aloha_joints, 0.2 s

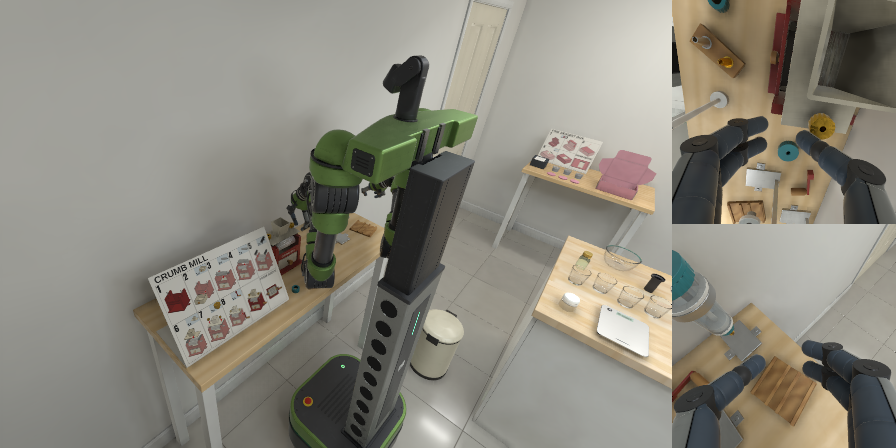R joints 57 -12 141 51 -99 80, 370 -469 197, 49 -41 -77, -64 -77 -1, 36, tips 0 -27 145, 12 26 146, -12 26 146. L joints -41 7 128 -27 -102 -148, 418 -14 182, 1 -3 -100, 100 8 0, 27, tips 0 20 145, 12 -24 147, -12 -24 147. Torso joints 712. Base. Camera -429 885 981, 50 -68 -53, -76 -64 11
[-0.714, 0.130, 2.236, -0.466, -1.786, -2.577, 0.22, 0.000, 0.020, 0.145, 0.012, -0.024, 0.147, -0.012, -0.024, 0.147, 1.002, -0.205, 2.466, 0.884, -1.729, 1.405, 0.28, 0.000, -0.027, 0.145, 0.012, 0.026, 0.146, -0.012, 0.026, 0.146, 0.712, 0.000, 0.000, 0.000]

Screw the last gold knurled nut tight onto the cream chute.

[-0.713, 0.146, 2.249, -0.473, -1.807, -2.591, 0.33, 0.000, 0.035, 0.147, 0.012, -0.024, 0.147, -0.012, -0.024, 0.147, 1.000, -0.205, 2.465, 0.882, -1.727, 1.405, 0.28, 0.000, -0.027, 0.145, 0.012, 0.025, 0.146, -0.012, 0.026, 0.146, 0.712, 0.000, 0.000, 0.001]
